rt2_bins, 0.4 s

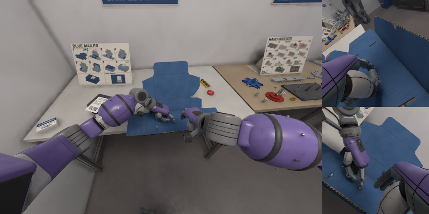R 416 -41 971, 12 5 -99, 92 38 13, 77, tips 15 0 125, 21 91 126, 4 95 125, -12 94 121. L 495 83 868, 1 -3 -100, -32 95 -3, 0, tips 33 -78 95, 29 -110 121, 5 -40 64, -10 -37 58. Base. Head 12 47. Camera 132 16 1381, 67 14 -73, 21 -98 0

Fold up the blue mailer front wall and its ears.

0 144 125 102 142 93 124 79 128 131 128 128 126 128 128 127 128 128 125 128 128 128 128 128 128 128 255 128 128 128 127 129 127 128 128 128 128 128 128 128 128 128 128 128
